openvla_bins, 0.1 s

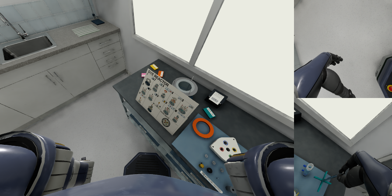R 707 309 374, 0 57 82, 74 -56 38, 0, tips 16 34 125, 17 51 125, 6 45 65, -10 42 57, -22 41 52. L -467 603 770, 43 79 44, 71 1 -70, 96, tips 15 12 123, 21 -106 124, 4 -106 125, -13 -107 122, -28 -104 102. Base. Camera 1550, 0 -57 -82

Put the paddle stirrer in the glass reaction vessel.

127 121 120 128 128 128 2 128 128 128 128 128 128 128 128 128 128 128 128 128 128 128 128 128 128 128 128 128 255 128 128 128 128 128 128 128 128 128 128 128 128 128 128 128 128 128 128
